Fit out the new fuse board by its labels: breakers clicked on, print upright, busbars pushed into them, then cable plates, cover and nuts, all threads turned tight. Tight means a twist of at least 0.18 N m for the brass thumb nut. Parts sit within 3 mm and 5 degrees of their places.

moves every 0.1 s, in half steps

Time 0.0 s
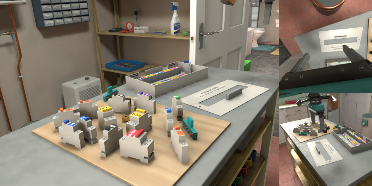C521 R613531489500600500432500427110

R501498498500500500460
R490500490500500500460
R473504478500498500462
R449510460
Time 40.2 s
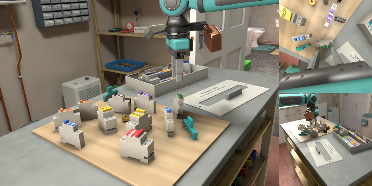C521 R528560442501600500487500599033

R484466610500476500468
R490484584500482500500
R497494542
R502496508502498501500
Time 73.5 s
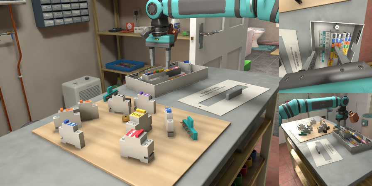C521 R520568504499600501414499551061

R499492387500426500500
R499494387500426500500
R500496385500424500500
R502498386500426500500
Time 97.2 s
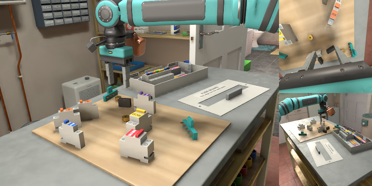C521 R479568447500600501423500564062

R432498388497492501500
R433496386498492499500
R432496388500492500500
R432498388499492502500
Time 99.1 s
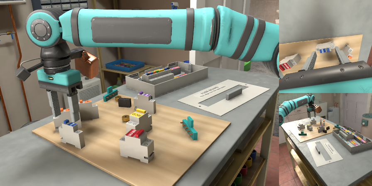C521 R449572399500600500416500554062

hold
hold
R504518500
R505538498
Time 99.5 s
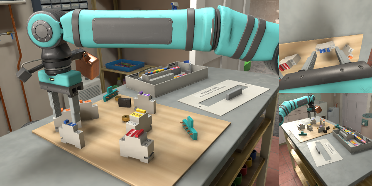C521 R449572399500600500416500554062

R505546498
R504536500499500502500
R504518500
hold
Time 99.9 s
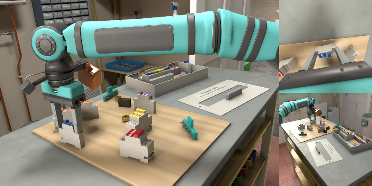C521 R450580399500600500416500554062

hold
hold
R502496501500500500460
R502496501500500500460
R502496501500500500460
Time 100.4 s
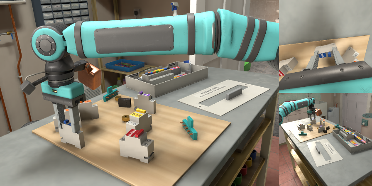C521 R450580399500600500416500554043

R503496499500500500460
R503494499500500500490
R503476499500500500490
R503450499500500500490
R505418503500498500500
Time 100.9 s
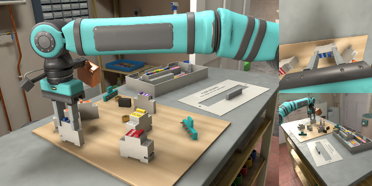C521 R450577399500600500416500554043

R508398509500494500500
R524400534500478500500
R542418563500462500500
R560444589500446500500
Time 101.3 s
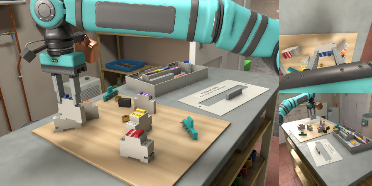C521 R453560404500600500410500543044

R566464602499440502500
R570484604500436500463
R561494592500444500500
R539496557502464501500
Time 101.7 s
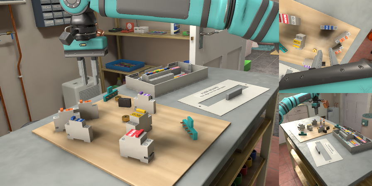C521 R465556423500600499400500506011

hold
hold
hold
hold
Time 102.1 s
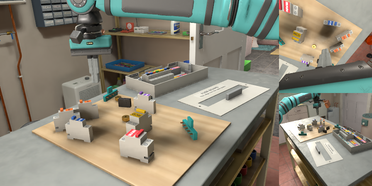C521 R467556425500600500400500499000

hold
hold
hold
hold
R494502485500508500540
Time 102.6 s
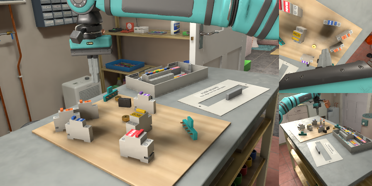C521 R467556426500600500400500500000

R484508468500516500540
R469520446500528500540
R460528432500536500540
R455536424500540500500
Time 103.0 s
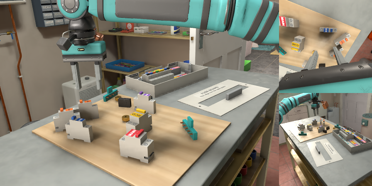C521 R461560417500600500401500515061

R456542423500540500500
R467548440500532500500
R479546460500520500500
R494534483499510502500
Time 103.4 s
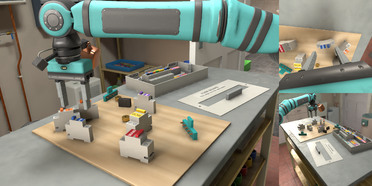C521 R454568406500600501406500535061

R499522493
hold
hold
hold
